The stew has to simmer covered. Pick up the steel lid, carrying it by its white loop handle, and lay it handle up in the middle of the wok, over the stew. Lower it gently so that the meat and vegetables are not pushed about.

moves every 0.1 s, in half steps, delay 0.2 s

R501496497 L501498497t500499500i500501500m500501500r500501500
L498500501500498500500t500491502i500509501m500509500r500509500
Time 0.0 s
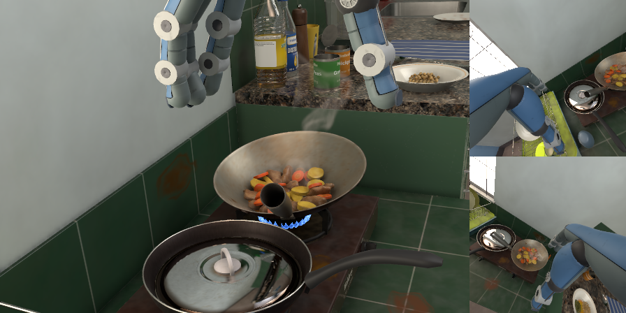C522 R580522479500600500409500542154t526483696i537667699m507668700r478668694e707428512 L512536378500600500591500458153t526517696i537333698m507332700r478331694e609392323

L493506508500496500500t500489501i500512501m500512500r500512500
L482514519500492500500t500484501i500514501m500512500r500512500
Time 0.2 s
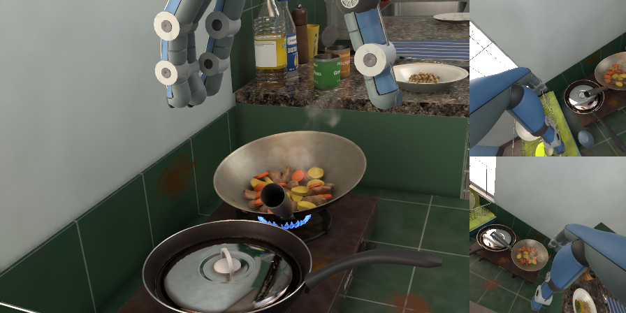C522 R580522479500600500409500542154t526483696i537667699m507668700r478668694e707428512 L512536378500600500591500458153t527516697i537334699m507333700r478332694e609392323

L472522530500488500500t500488500i500512500m500512500r500512500
L461532540497484499500t500488500i500511500m500512500r500512500
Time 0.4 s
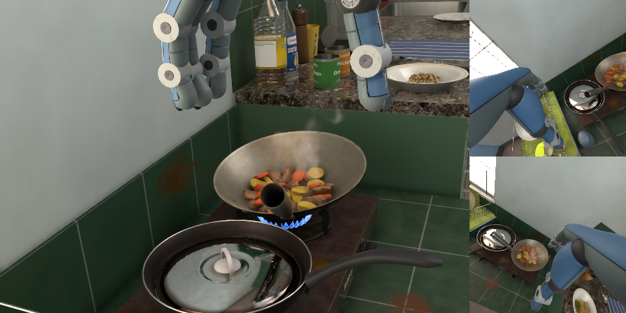C522 R580522479500600500409500542154t526483696i537667699m507668700r478668694e707428512 L511536378500600500591500459138t527507698i537344700m507342700r478342694e609393325

R503498497 L452540550497480499500t500488500i500511500m500512500r500512500
L447548559496478500500t500488500i500511500m500512500r500512500
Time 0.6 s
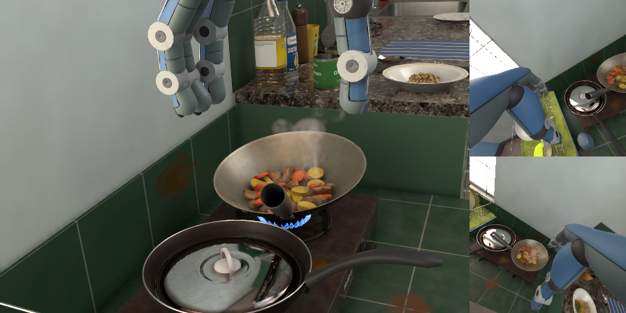C522 R580522479500600500409500542154t526483696i537667699m507668700r478668694e707428512 L509538381501600500592499462121t527498698i537352700m507350699r478349694e608395329

L444552565496476502500t500489500i500511500m500512500r500512500
L448552565496478502500t500490500i500511500m500512500r500512500e488594624
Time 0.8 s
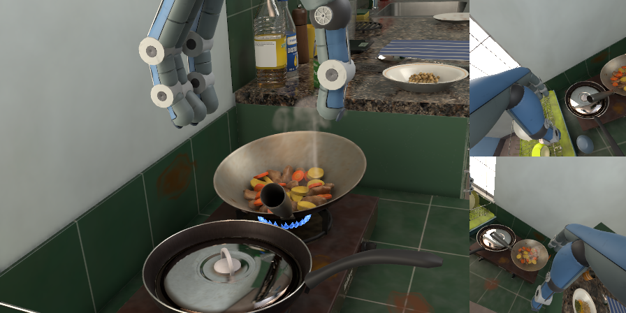C522 R580522479500600500409500542154t526483696i537667699m507668700r478668694e707428512 L505542385502600499594497467107t527491698i537359700m507357700r478357694e607399336

L454546558497480503500t500491500i500512500m500512500r500512500e477582589
L461540550497482503500t500491500i500512500m500512500r500512500e465568559
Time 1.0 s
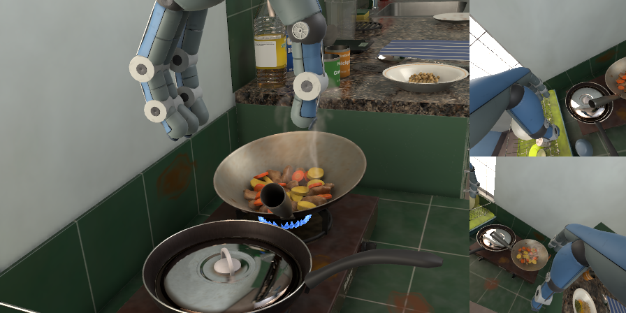C522 R580522479500600500409500542154t526483696i537667699m507668700r478668694e707428512 L500546390504600497596496473093t527484698i537366700m507365700r478365694e607405347

L460540548498480505500t500491500i500512500m500512500r500512500e455564542
L454546554500478504500t500491500i500513500m500512500r500512500e445572538
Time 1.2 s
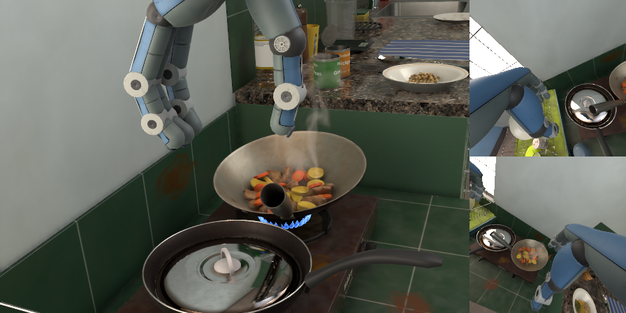C522 R580522479500600500409500542154t526483696i537667699m507668700r478668694e708428512 L497550395504600496598495479079t527479698i537374700m507373700r478372694e606411354

R500496496 L450554560497476503500t500491500i500513500m500512500r500512500e437584539
L446560566497474503500t500490500i500513500m500512500r500512500e430596540
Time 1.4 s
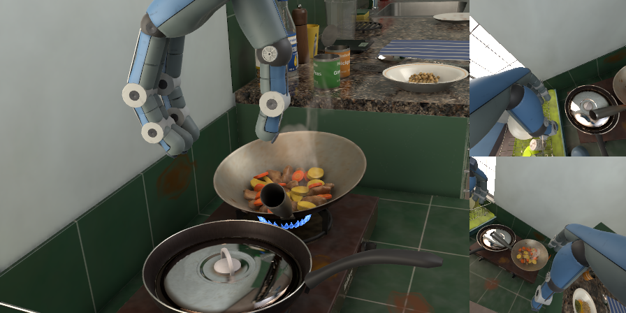C522 R580522479500600500409500542154t526483696i537667699m507668700r478668694e708428512 L494553399504600496599495484066t527473698i537382700m507381700r478380694e603415357

L450564569497474503500t500490500i500506500m500512500r500511500e430602540
L452566570497474503500t500489500i500506500m500505500r500505500e432610539
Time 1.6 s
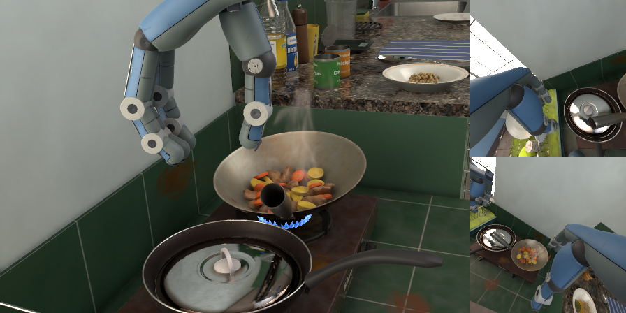C522 R580522479500600500409500542154t526483696i537667699m507668700r478668694e708428512 L490558404505600495599495491052t527468698i537390700m507388700r478388694e599420360

L459568569497474503500t500489500m500504500r500504500e436618538
L467572568497474503500t500495499i500506499m500502499e437626535
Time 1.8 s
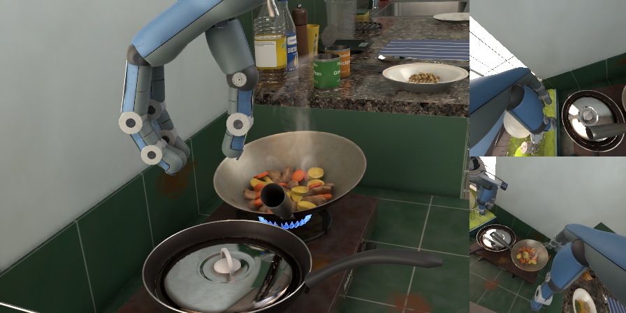C522 R580522479500600500409500542154t526483696i537667699m507668700r478668694e708428512 L486563409506600494600494498040t527461698i537395700m507396700r478395694e593427362

L475576566498474505500t500498500i500501500m500502500e440632533
L485580564498474505500t500496499i500502499e446638531
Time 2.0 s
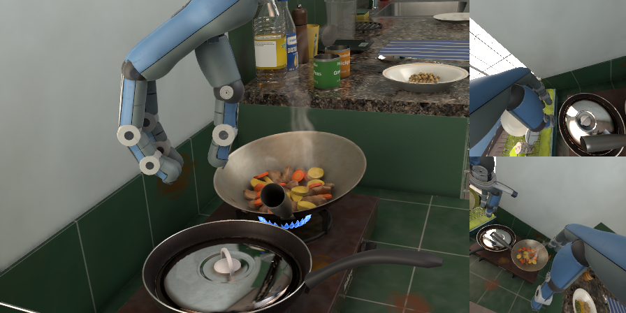C522 R580522479500600500409500542154t526483696i537667699m507668700r478668694e707427512 L483568415506600493600494506031t527455698i537398700m507397700r478396694e588435365

L497584561498474505500t500490498i500504499m500502500e451642527
L508586558498476505500t499499500i500499500m499500500e459644525
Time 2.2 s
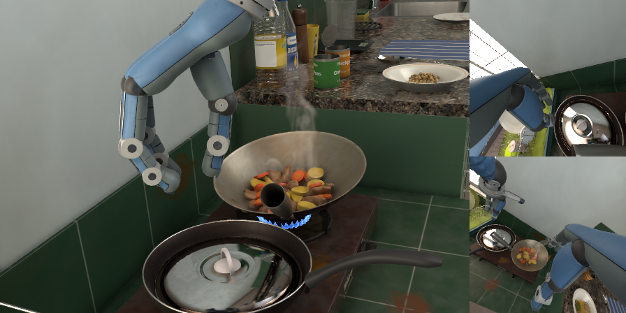C522 R580522479500600500409500542154t526483696i537667699m507668700r478668694e708427512 L481574420507599492599495513029t527454698i537400700m507398699r478397694e584444368

L516584550498478505500m500499500e464640518
L521576541498480505500m500499500e474632516
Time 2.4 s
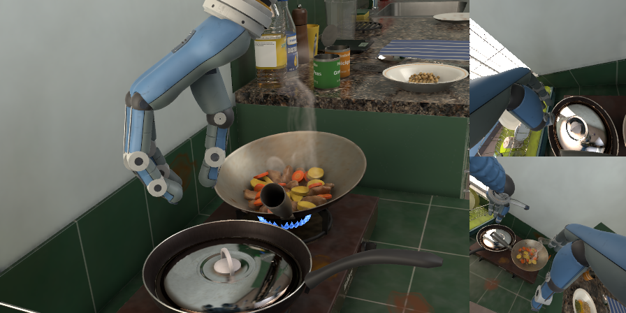C522 R580522479500600500409500542154t526483696i537667699m507668700r478668694e708428512 L481581426506599491598495520021t527448697i537402699m507399699r478398694e580453370

L523564531500484504500e476616511
L521550523500488504500e485596505
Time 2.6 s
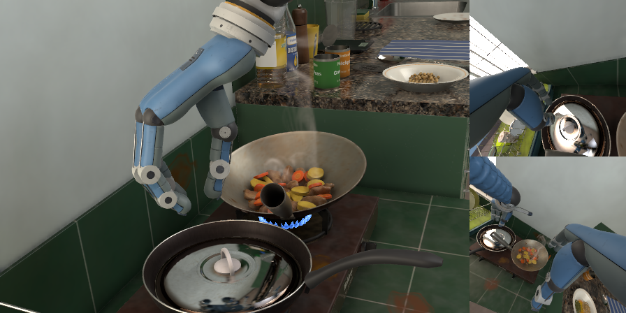C522 R580522479500600500409500542154t526483696i537667699m507668700r478668694e708428512 L482588430506599490596497527026t526451698i537399699m507398700r478398694e578463372

L516532512
L511516504
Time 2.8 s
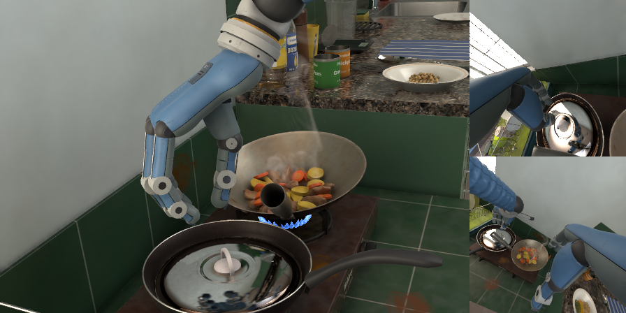C522 R580522479500600500409500542154t526483696i537667699m507668700r478668694e708427512 L483593433505599489595498531027t526452698i537399700m507398699r478398694e577471373

hold
L504500498502500499500
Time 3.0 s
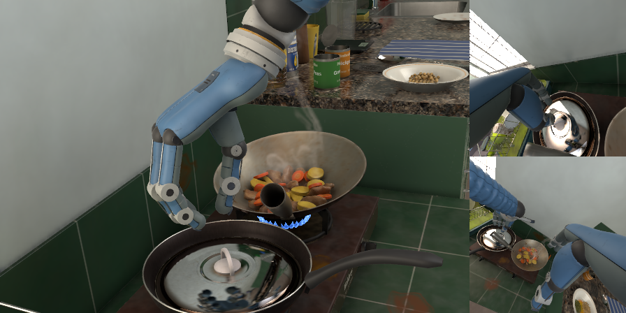C522 R580522479500600500409500542154t526483696i537667699m507668700r478668694e708427512 L484596434504599489594500533028t526452698i537399700m507398699r478398694e576476373

L503498497
hold
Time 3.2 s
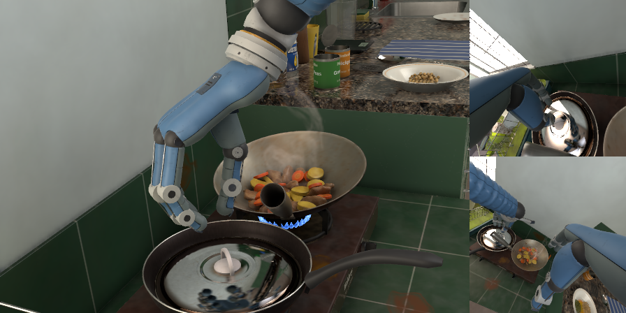C522 R580522479500600500409500542154t526483696i537667699m507668700r478668694e707427512 L485596434504599489594500533028t526452698i537399700m507398699r478398694e576477373

hold
L506508495
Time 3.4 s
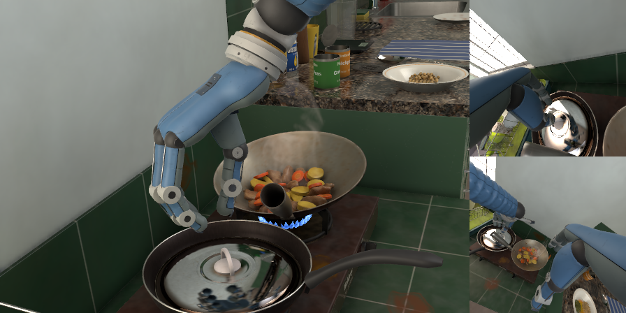C522 R580522479500600500409500542154t526483696i537667699m507668700r478668694e707427512 L485597434505599490594499533028t526452698i537399700m507398699r478398694e576477373

L510522493e486542493
L517544488e477552488
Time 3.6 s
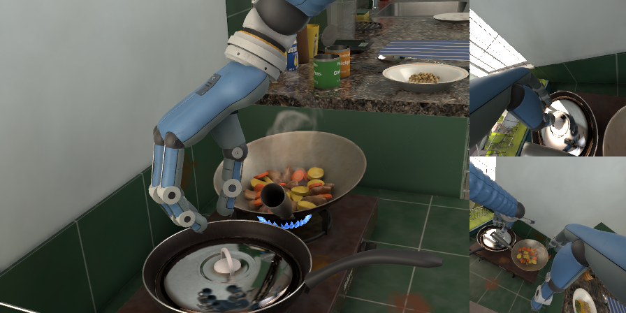C522 R580522479500600500409500542154t526483696i537667699m507668700r478668694e707427512 L485597434505599490594499533028t526452698i537399700m507398699r478398694e576477373

L520560487e469562481
L521568484e473564484
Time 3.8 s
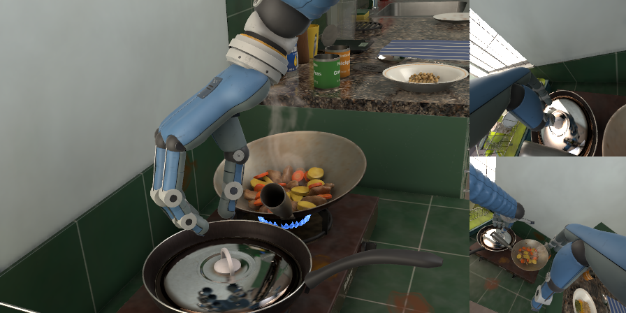C522 R580522479500600500409500542154t526483696i537667699m507668700r478668694e707427512 L485599434505599490594499533028t526452698i537399700m507398699r478398694e575477373

L519568485e476568485
L519558489e482564488
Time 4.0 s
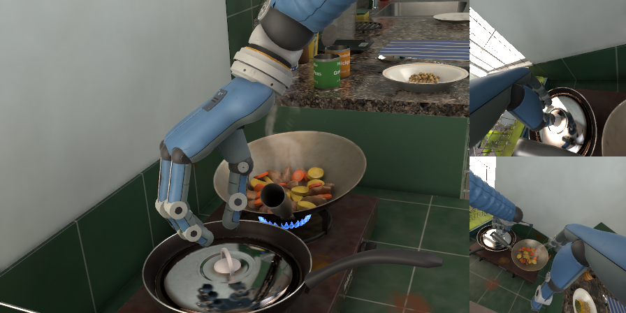C522 R580522479500600500409500542154t526483696i537667699m507668700r478668694e708428512 L487604433504599489594499533028t526452698i537399700m507398699r478398694e573480372

L514544492e487558491
Le490546492
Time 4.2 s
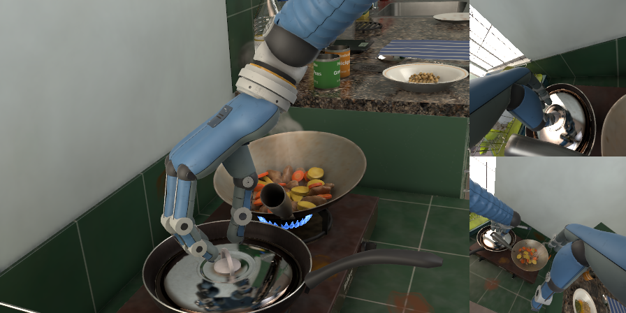C522 R580522479500600500409500542154t526483696i537667699m507668700r478668694e708427512 L488609432504599489594499533028t526452698i537399700m507398699r478398694e572483370

L505510496
hold
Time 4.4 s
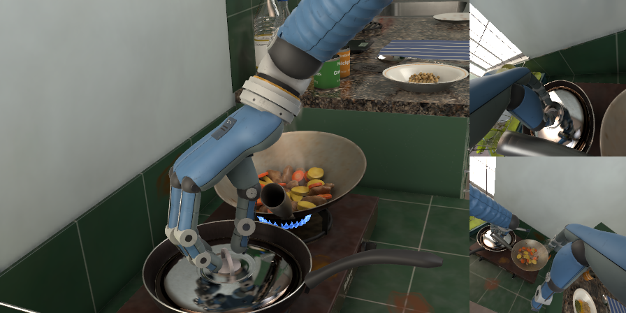C522 R580522479500600500409500542154t526483696i537667699m507668700r478668694e708428512 L489613432504599489594499533028t526452698i537399700m507398699r478398694e570486369

Lt500496500i500504500m500504500r500504500
Lt500495500m500505500r500505500
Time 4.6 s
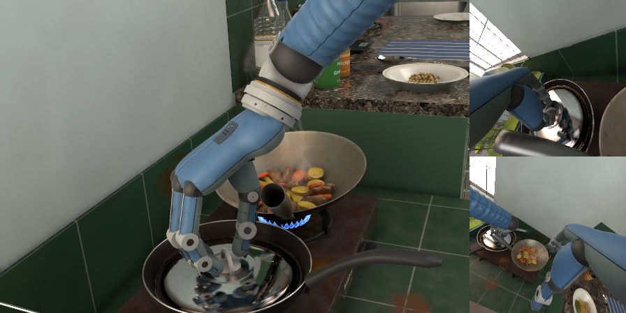C522 R580522479500600500409500542154t526483696i537667699m507668700r478668694e708428512 L489614432504599490594499533028t526452698i537399700m507398699r478398694e570487369

Li500505500m500505500r500505500
Lt500496500i500505500m500505500r500505500
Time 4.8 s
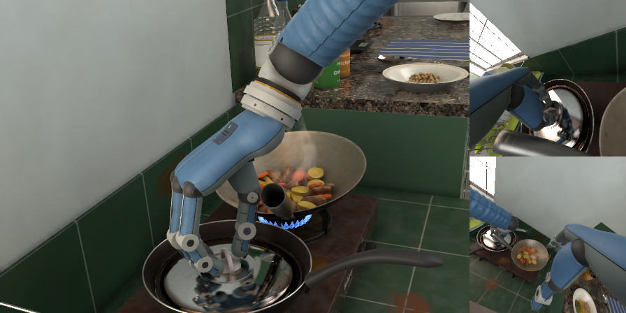C522 R580522479500600500409500542154t526483696i537667699m507668700r478668694e708428512 L489614432505599490594499533024t526450698i537401700m507400700r478400694e569487369

Lt500496500i500505500m500505500r500505500
Li500505500m500505500r500505500
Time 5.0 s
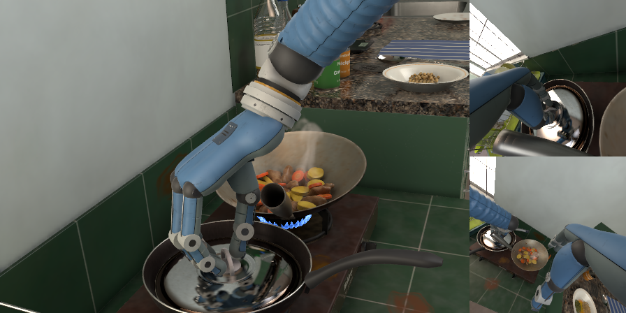C522 R580522479500600500409500542154t526483696i537667699m507668700r478668694e708428512 L489614432505599490594499533018t526447698i537403700m507403700r478403694e569487369

Lt500496500i500505500m500505500r500505500
Lt500496500i500505500m500505500r500505500
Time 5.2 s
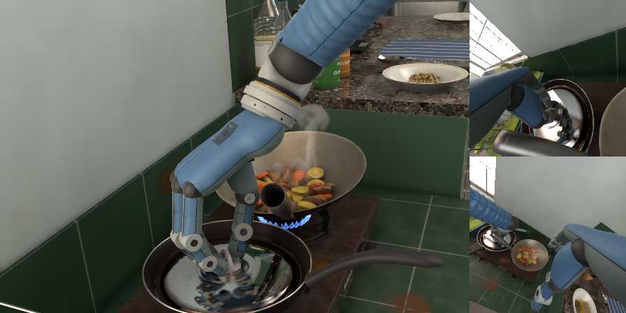C522 R580522479500600500409500542154t526483696i537667699m507668700r478668694e708428512 L489614432505599490594499533012t526445698i537407700m507407700r478406694e569487369

Lt500496500i500505500m500505500r500505500
Lt500501500i500505500m500505500r500505500
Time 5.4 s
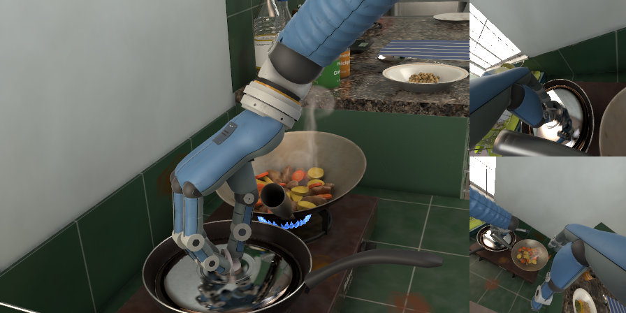C522 R580522479500600500409500542154t526483696i537667699m507668700r478668694e708428512 L489614432505599490594499533007t526443698i537410700m507410700r478409694e569487369

Lt501495498i500502499m500501499r500505500
Lt502484495i500507497m500503498
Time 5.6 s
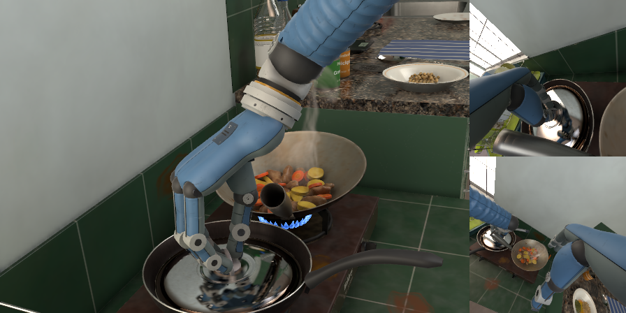C522 R580522479500600500409500542154t526483696i537667699m507668700r478668694e708428512 L489614432505599490594499533004t526442698i537413700m507412700r478412694e569487369

Lt503474491i500511495m500505496
Lt503473491i499512495m500506497
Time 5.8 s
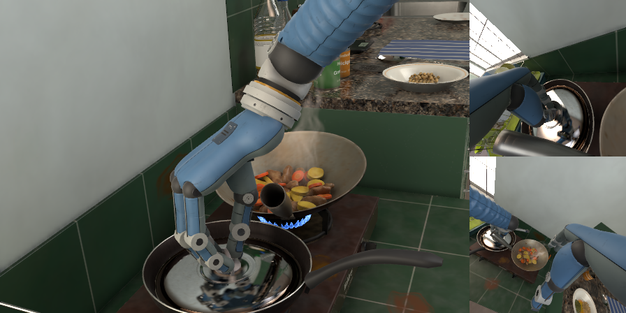C522 R580522479500600500409500542154t526483696i537667699m507668700r478668694e708428512 L489614432505599490594499533003t527442698i537414700m507413700r478415694e569487369

Li499514495m501508497r500501500
hold
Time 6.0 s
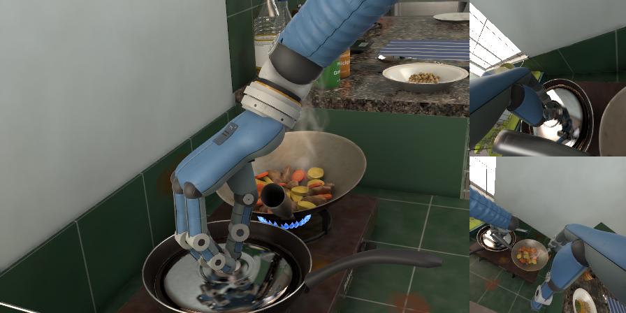C522 R580522479500600500409500542154t526483696i537667699m507668700r478668694e708428512 L489614432505599490594499533000t527440697i537414699m507413699r478416694e569487369

L502494495
L502488495
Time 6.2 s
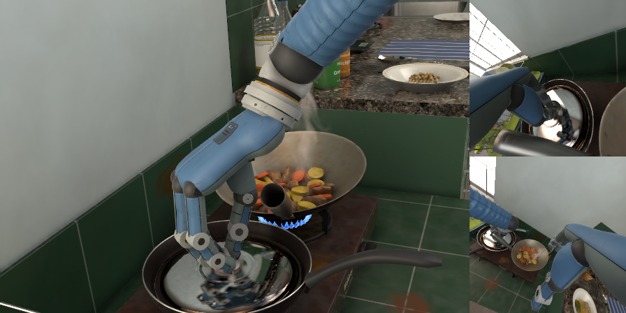C522 R580522479500600500409500542154t526483696i537667699m507668700r478668694e708428512 L489614432504599490594499533000t527439697i537414699m507413699r478417694e569487369

L502478495501502502500e494508496
L501464497500506504500e490496492
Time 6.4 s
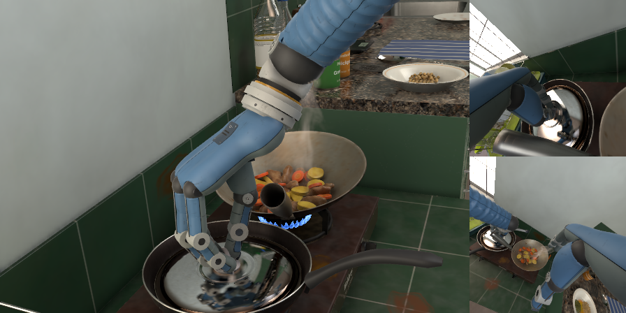C522 R580522479500600500409500542154t526483696i537667699m507668700r478668694e707427512 L489614432504599490594499533000t527439697i537415699m507413699r478417694e569487369

L501454497499510507500e490480487
L498450501499514512500e491476491
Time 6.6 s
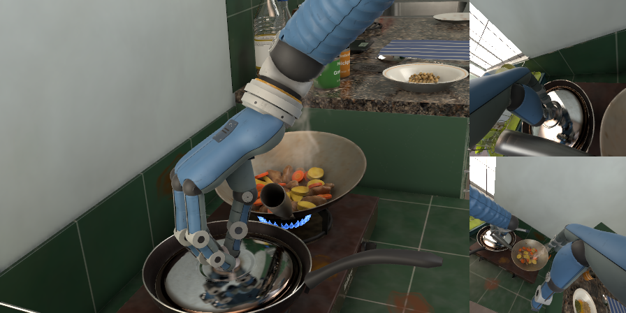C522 R580522479500600500409500542154t526483696i537667699m507668700r478668694e707428512 L489613432504599490595500533000t527439697i537414700m507413700r478417694e569486368

L496454506497516512500e496484491
L498468505498514510500
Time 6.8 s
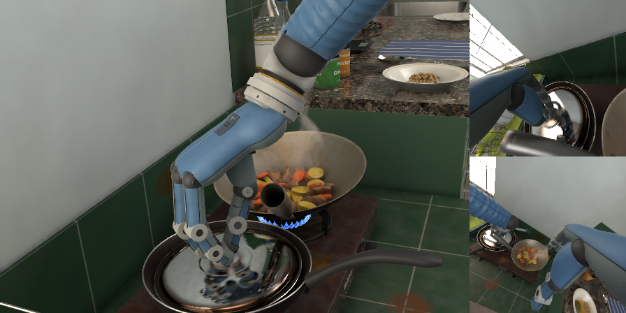C522 R580522479500600500409500542154t526483696i537667699m507668700r478668694e708428512 L489610432501599489595502530000t527439697i537414700m507413700r478417694e568483367

hold
hold
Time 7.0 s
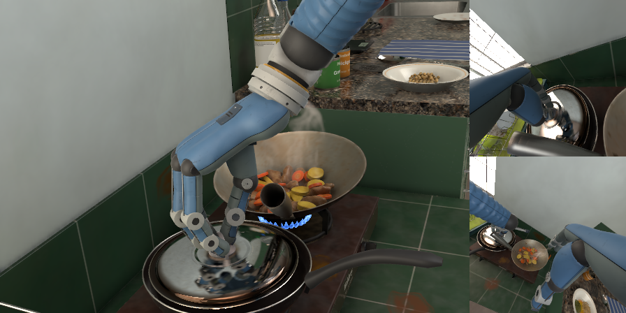C522 R580522479500600500409500542154t526483696i537667699m507668700r478668694e708427512 L488606432497599489596506526000t527439697i537414700m507413700r478417694e568479366

hold
hold
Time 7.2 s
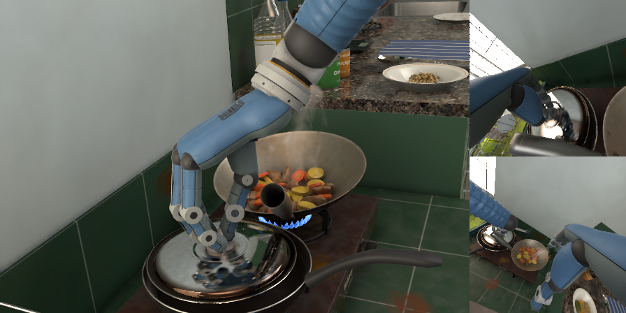C522 R580522479500600500409500542154t526483696i537667699m507668700r478668694e708428512 L488605433495599488597508523000t527439697i537414700m507413700r478417694e568477366

hold
hold
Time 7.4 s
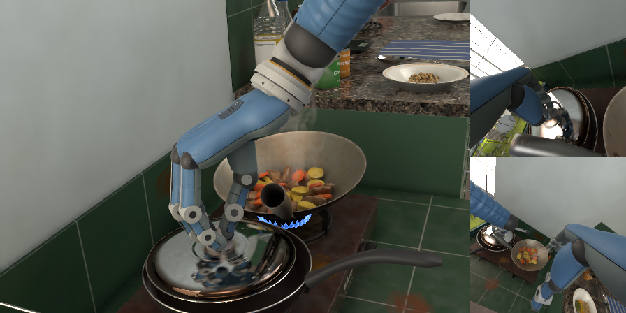C522 R580522479500600500409500542154t526483696i537667699m507668700r478668694e708428512 L488605433495599488597508523000t527439697i537414700m507413700r478417694e568477366

L503494497
L504492494
